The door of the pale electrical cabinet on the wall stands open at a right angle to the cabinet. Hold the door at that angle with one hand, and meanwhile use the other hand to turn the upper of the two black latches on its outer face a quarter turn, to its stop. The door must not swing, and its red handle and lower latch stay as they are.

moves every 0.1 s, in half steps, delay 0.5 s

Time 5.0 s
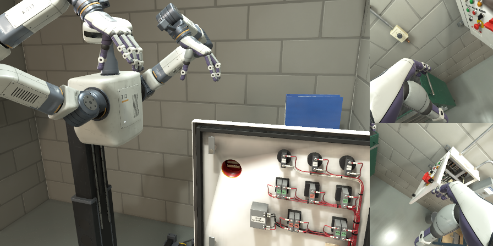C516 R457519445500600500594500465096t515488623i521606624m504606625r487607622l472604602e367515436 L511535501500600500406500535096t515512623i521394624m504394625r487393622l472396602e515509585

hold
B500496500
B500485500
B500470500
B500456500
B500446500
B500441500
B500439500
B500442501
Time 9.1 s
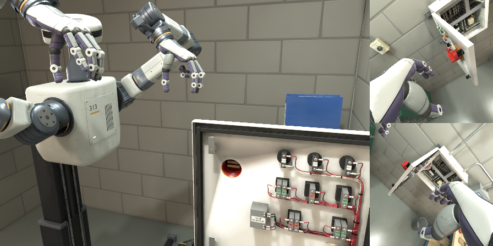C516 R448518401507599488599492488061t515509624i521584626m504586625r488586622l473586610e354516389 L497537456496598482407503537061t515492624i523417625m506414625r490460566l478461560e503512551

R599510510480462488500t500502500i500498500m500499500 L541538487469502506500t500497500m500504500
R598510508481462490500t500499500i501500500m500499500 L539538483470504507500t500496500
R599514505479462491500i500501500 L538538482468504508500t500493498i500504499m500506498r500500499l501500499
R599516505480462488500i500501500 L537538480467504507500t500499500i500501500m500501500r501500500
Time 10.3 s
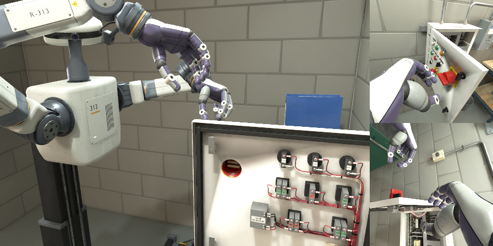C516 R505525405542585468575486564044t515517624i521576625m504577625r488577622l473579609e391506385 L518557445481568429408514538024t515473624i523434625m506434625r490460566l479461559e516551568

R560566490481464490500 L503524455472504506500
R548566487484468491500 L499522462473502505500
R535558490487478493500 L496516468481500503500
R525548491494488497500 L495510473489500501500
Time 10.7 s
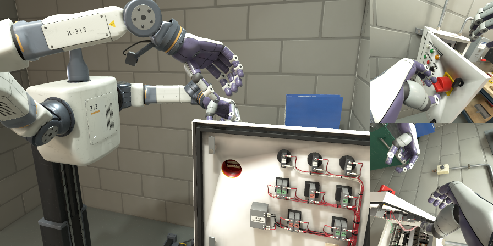C516 R523533405556578470556492583044t515517624i521576625m504577625r488577622l473579609e406511383 L522562437477550417409518536024t515473625i523433625m506434625r490460566l479461559e516565566

R516534496 L496506480
R508522498 L497502486
R504512500 L499502494
hold
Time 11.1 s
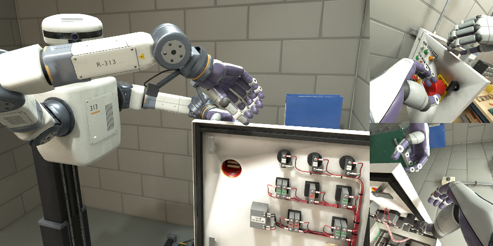C516 R534545403565571474537500593044t515517624i521576625m504577625r488577622l473579609e416520380 L522566429473535410409520535024t515473625i523433625m506434625r490460566l479461559e515578560

hold
hold
R497500499t500505500i500495500m500495500r500495500l500495500 L496498493
R497502499 L493498483
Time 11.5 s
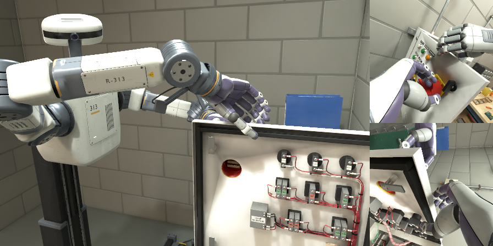C516 R536551402566571475535500594044t515517624i521576625m504577625r488577622l473579609e418523379 L521567425473533410409521535024t515473625i523433625m506434625r490460566l479461559e514581557

R496502497m500495500r500495500l500495500 L487496473
Rt500504500i500496500m500495500r500495500l500495500 L486496467
Ri500496500m500495500r500495500l500495500 L486498467
Rt500504500i500496500m500495500r500495500l500495500 L489500472t500494500i500505500m500505500
Rt500504500i500496500m500495500r500495500l500495500 L492500481
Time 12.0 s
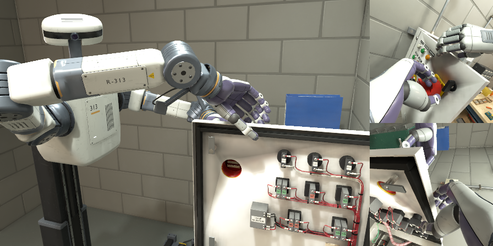C516 R536551402566571475535500594037t515520624i521573625m504573625r488574622l473575609e418523379 L521566424473533410409521535024t515473625i523433625m506434625r490460566l479461559e514581555

Rt500504500i500496500m500495500r500495500l500495500 L496500489i500505500m500506500
Rt500504500i500496500m500498500r500495500l500495500 Lt500495500i500505500m500506500
Rt500504500i500495500m500501500r500495500l500495500 L499500498t500495500i500505500m500505500
Rt499504500i500495500r500494500l500495500 Lt500495500i500505500m500506500
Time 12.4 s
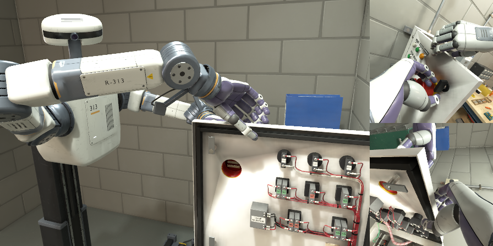C516 R536551401566571475535500594028t515524624i521568625m504567625r488568622l473569609e418523379 L518566418473533410409521535022t515471625i524434625m506435626r490460566l479461559e513581549

Rt499500500i500499500m500499500r500499500l500497500 Lt500500499i500505500m500506500
Rt501516495i499493497m500494498r500497499 Li500501499m500506499
Rt504532486i499484493m500490496r501494498 Lt501482494i498508497m499506496r500500499
Rt505542478i499478490m500488495r501493497 Lt504465485i497515493m499511492r500500497l500500498
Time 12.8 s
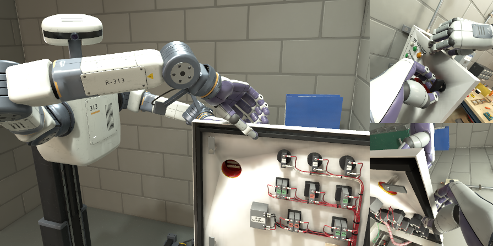C516 R536551402566571475535500594020t516529624i521563625m504564626r488562622l473563609e418523379 L517566417473533410409521535009t515465625i524441626m506442626r490460566l479461559e513581547

Rt505539479r501493497 L500500500499500494500t504466485i497515494l501500497
Rt505539479i499477490m501488495l500499500 L504498500493500483500t504465482i496518492m499512493r500500497
L504496498489500472500t504462479i496520491m498514492r500500497l501499497
L504496495485500465500t505458475i497522489m498515490e462592480
